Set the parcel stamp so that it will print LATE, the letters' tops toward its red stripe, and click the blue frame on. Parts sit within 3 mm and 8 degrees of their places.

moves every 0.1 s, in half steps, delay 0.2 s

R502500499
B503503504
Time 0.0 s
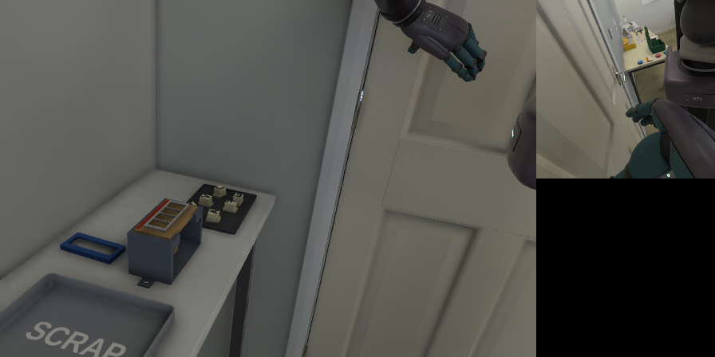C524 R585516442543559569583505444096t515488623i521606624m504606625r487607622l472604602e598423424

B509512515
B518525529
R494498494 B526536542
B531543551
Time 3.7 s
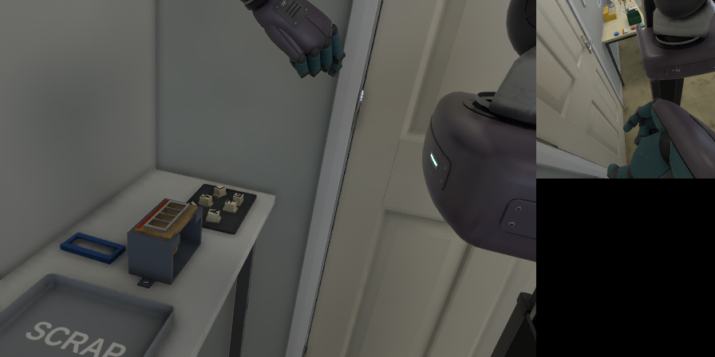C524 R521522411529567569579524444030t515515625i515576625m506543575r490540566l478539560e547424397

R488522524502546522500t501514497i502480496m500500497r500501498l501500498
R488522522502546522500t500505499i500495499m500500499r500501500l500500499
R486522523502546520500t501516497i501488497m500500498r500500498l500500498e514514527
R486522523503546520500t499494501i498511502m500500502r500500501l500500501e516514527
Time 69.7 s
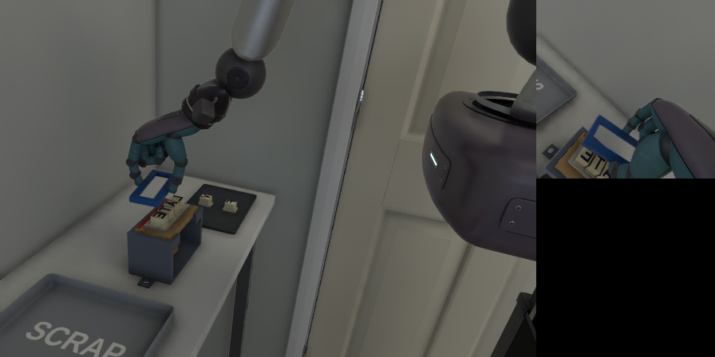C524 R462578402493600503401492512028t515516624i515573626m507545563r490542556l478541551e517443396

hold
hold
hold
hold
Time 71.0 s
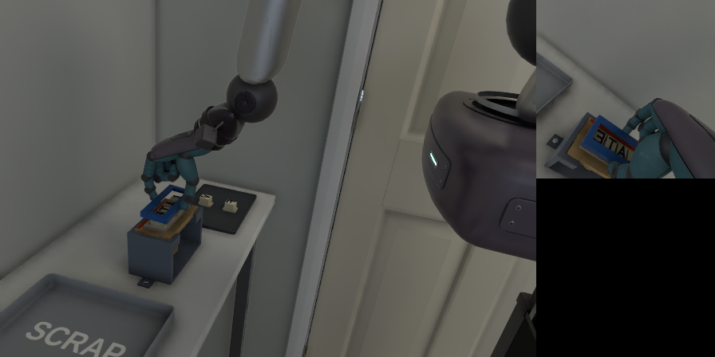C524 R467585403493600505403492524028t515516624i515573626m507545563r490542556l478541551e511448392

R502512499
R503510497
R503508497
R504506499
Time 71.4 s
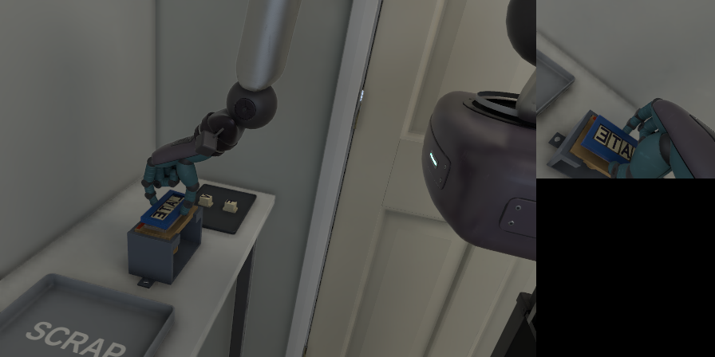C524 R467587402493600504403492524028t515516624i515573626m507545563r490542556l478541551e510450393

R501506502
R499504504
R499504504499500498500
R499504504496500495500
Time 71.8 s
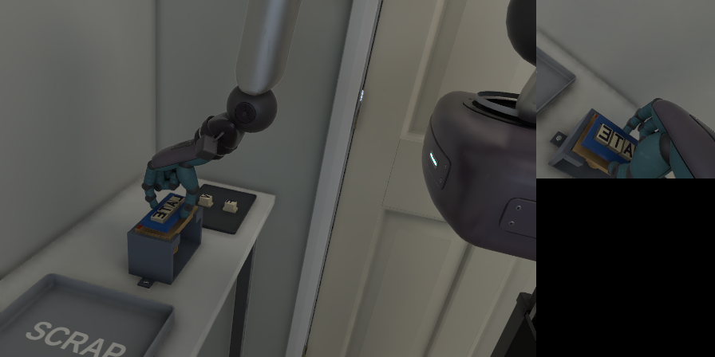C524 R467588402493600504403492524028t515516624i515573626m507545563r490542556l478541551e509452393

R499504502493500491500
R501506502493500491500
hold
R502502499
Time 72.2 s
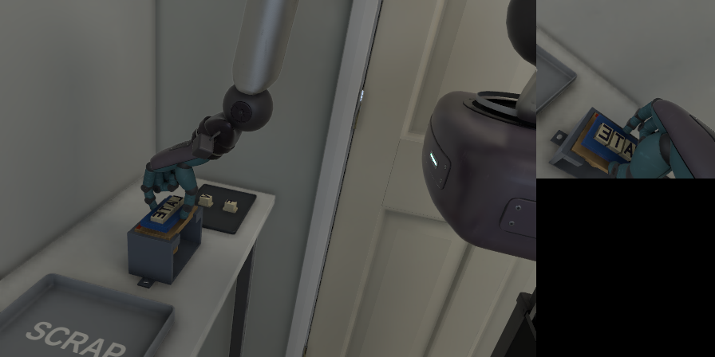C524 R467589403496600502403496524028t516516624i515573626m507545563r490542556l478541551e509452394

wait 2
Rt500509499i501491499
Rt500501500i500499500
Rt500498500i500502500
Rt500496500i500504500
Rt500496500i500504500
Ri500504500m500500501r500500501
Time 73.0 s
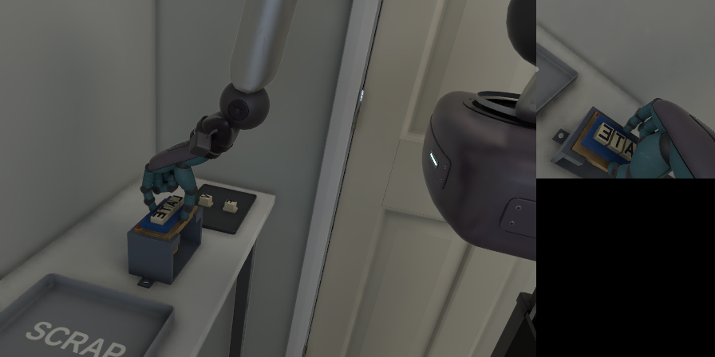C524 R467590403498600501403498524031t516514624i515575626m507545563r490542556l478541551e510452395

Rt500501500m500499505r500498503l500499504
Rm500498507r500498506l500499503
R502496499m500498508r500499504l501498506
R501492498t499501500m500500506r500500503l501499504
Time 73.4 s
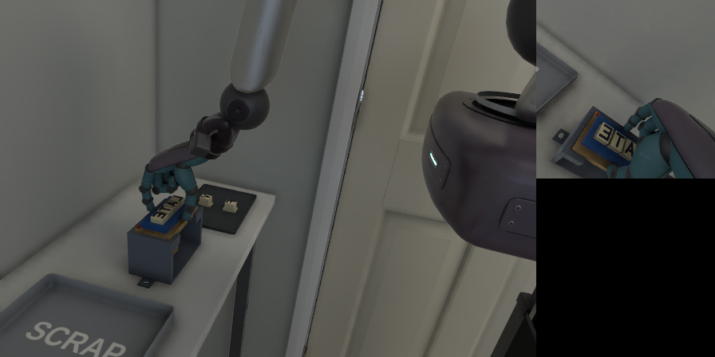C524 R467590403498600501403498524035t516512624i515580626m507544566r490541558l478541553e510452395

R503488497499500498500m500501504r500500502l501499504
R503486497r500500502
R503484497r500500502
R503486497r500500502l500500501
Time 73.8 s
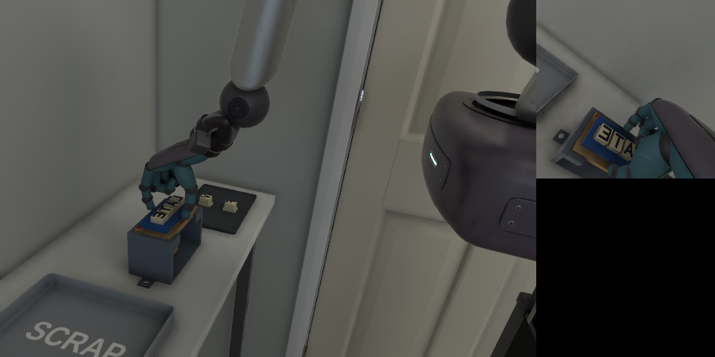C524 R467589403499600500403499524033t515514624i515580626m507544573r490540563l479539558e510451394

Rm500500501r500500502
R502494499
hold
Rt500508500i500491500
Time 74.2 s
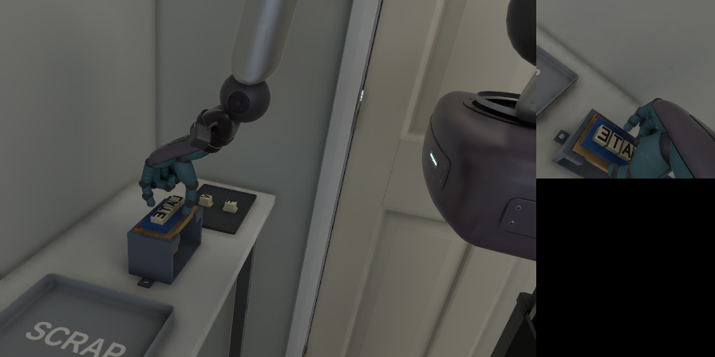C524 R467587402499600500403499524033t515514624i515580626m507544574r490540565l478539560e511449394

Rt500512500i500488500
Rt500512500i500492500
Rt500504500i500494500
Rt500503500
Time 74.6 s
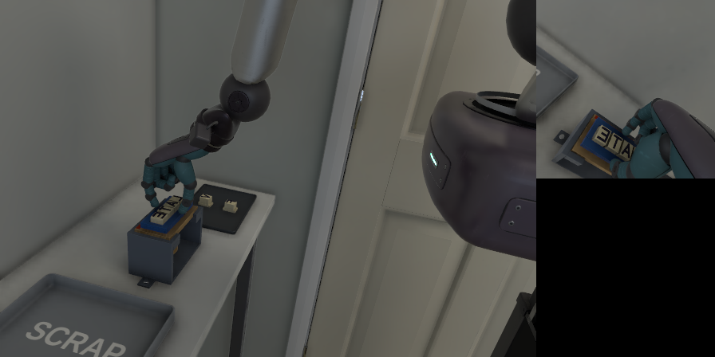C524 R467587402499600500403499524020t515522625i515571626m507544574r490540566l478539560e511449394

Rt500503499i500493499m500500499
R502500499t500502500i500499500m499500500
R502504499i500501500
R502508499i500502500
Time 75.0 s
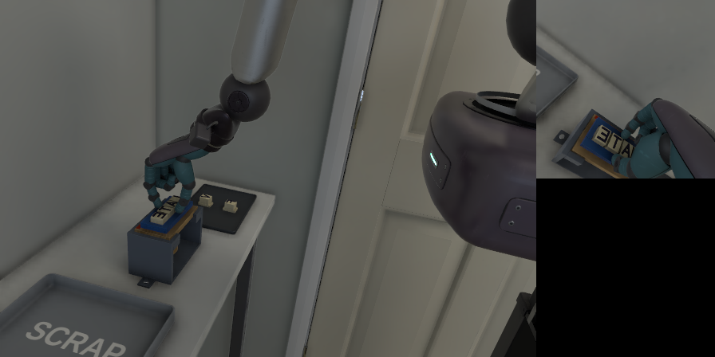C524 R467587402499600500403499524012t515527624i515565625m507544574r490540566l478539560e511449394

R502512499
R502516499
R502520499i500502500
R502524501
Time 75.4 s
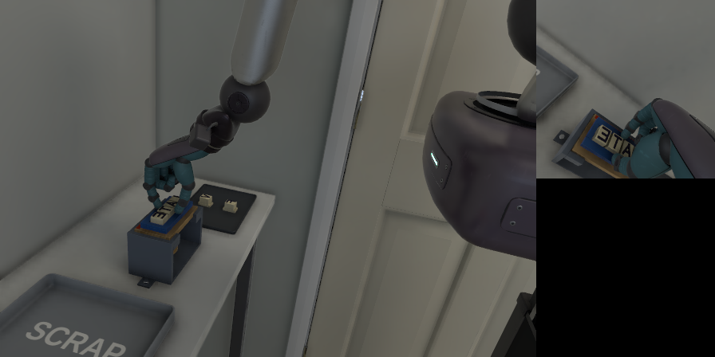C524 R467587402499600500403499524013t515527625i515565625m506544574r490540566l478539560e511450394

R504528501
R504534499
R504538499i499503501
R499502502500500500500t500502500i499501500
